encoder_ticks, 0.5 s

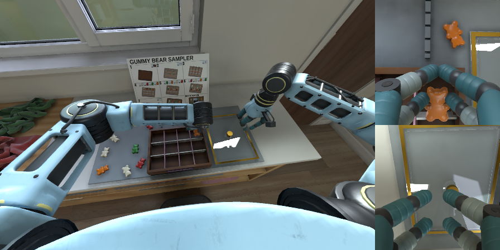R joints 59 74 -59 123 84 -95 -43, 395 -295 159, 0 0 -100, 0 100 0, 11, tips 19 -13 131, 19 14 131, -19 14 131, -19 -14 131. L joints 78 2 -97 91 -129 82 5, 463 -90 89, 44 -3 -90, 1 -100 4, 0, tips 18 7 131, 19 -5 131, -19 -17 131, -19 17 131. Torso joints 705. Base. Camera 124 -10 593, 56 -6 -83, -11 -99 0
2721,2893,1376,3450,2999,967,1555,11,19,-13,131,19,14,131,-19,14,131,-19,-14,131,2930,2075,947,3086,577,2984,2103,0,18,7,131,19,-5,131,-19,-17,131,-19,17,131,705,0,0,2048

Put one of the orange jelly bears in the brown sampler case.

2721,2892,1376,3450,2999,967,1555,11,19,-13,131,19,13,131,-19,13,131,-19,-13,131,2900,2063,911,3055,539,2952,2116,0,18,5,130,19,-2,129,-19,-10,130,-19,10,129,705,0,0,2048
